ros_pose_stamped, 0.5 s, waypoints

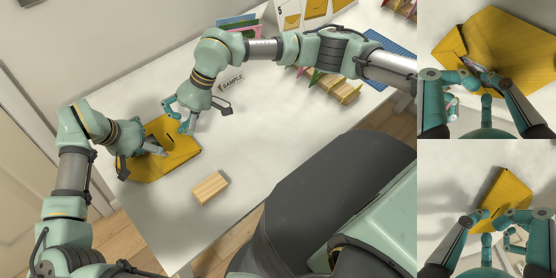R 532 79 828, 0 48 -88, 0 88 48, 10, tips 0 -1 147, 17 10 108, -17 10 108. L 542 176 814, 0 -48 -88, 1 88 -48, 13, tips 0 -5 144, 17 -9 109, -17 -10 108. Base. Camera 116 298 1496, 43 -32 -84, -61 -79 -1
right_pose: {position: {x: 0.5319, y: 0.0786, z: 0.8282}, orientation: {x: 0.002, y: 0.969, z: 0.245, w: 0.002}}
right_gripper: {position: 0.0104}
right_thumb: {thumb_x: 0.0000, thumb_y: -0.0010, thumb_z: 0.1472}
right_index: {index_x: 0.0167, index_y: 0.0098, index_z: 0.1085}
right_middle: {middle_x: -0.0167, middle_y: 0.0097, middle_z: 0.1083}
left_pose: {position: {x: 0.5420, y: 0.1757, z: 0.8141}, orientation: {x: 0.004, y: 0.969, z: -0.246, w: 0.001}}
left_gripper: {position: 0.0128}
left_thumb: {thumb_x: 0.0000, thumb_y: -0.0046, thumb_z: 0.1442}
left_index: {index_x: 0.0169, index_y: -0.0094, index_z: 0.1088}
left_middle: {middle_x: -0.0167, middle_y: -0.0096, middle_z: 0.1084}
base: {forward: 0.0000, left: 0.0000, turn_left: 0.000}

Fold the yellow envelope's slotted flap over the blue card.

right_pose: {position: {x: 0.5329, y: 0.0883, z: 0.8271}, orientation: {x: 0.003, y: 0.970, z: 0.241, w: 0.001}}
right_gripper: {position: 0.0199}
right_thumb: {thumb_x: 0.0000, thumb_y: -0.0152, thumb_z: 0.1528}
right_index: {index_x: 0.0169, index_y: 0.0099, index_z: 0.1087}
right_middle: {middle_x: -0.0166, middle_y: 0.0096, middle_z: 0.1089}
left_pose: {position: {x: 0.5420, y: 0.1772, z: 0.8043}, orientation: {x: 0.002, y: 0.971, z: -0.240, w: -0.001}}
left_gripper: {position: 0.0275}
left_thumb: {thumb_x: 0.0000, thumb_y: 0.0273, thumb_z: 0.1557}
left_index: {index_x: 0.0168, index_y: -0.0092, index_z: 0.1086}
left_middle: {middle_x: -0.0166, middle_y: -0.0094, middle_z: 0.1082}
base: {forward: 0.0000, left: 0.0001, turn_left: 0.000}
